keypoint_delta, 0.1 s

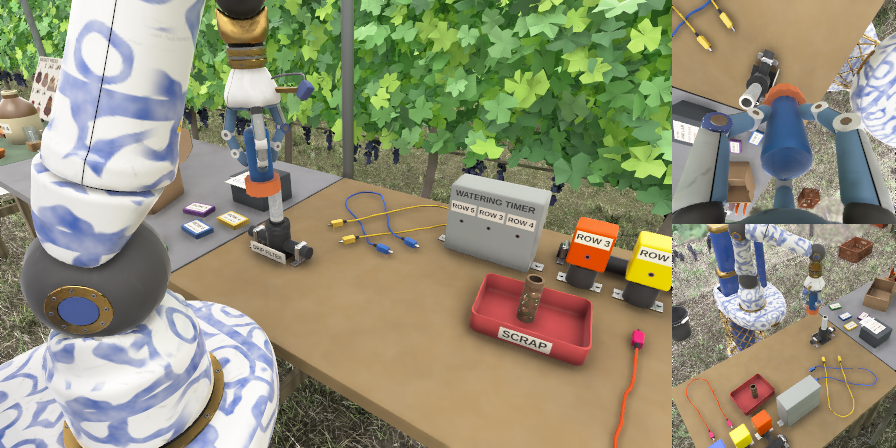R -135 229 653, 1 100 0, -69 0 -73, 34, tips 0 -24 146, 22 13 147, -22 13 147. Base. Camera 462, -1 48 88, 100 2 0

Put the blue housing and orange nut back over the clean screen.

R504500546486499496521499506t500526486i465481476m535480476 B500500500
